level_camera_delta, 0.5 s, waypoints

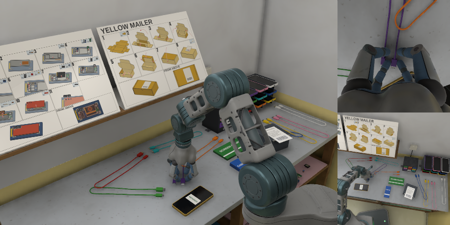R 41 832 1040, -1 99 12, 76 9 -64, 32, tips 0 -25 158, 25 0 157, 0 26 158, -25 0 157. Base. Camera 854, -1 47 88, 100 1 0

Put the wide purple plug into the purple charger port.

R500502500t500500500i500500500m500500500r500500500 B500500500
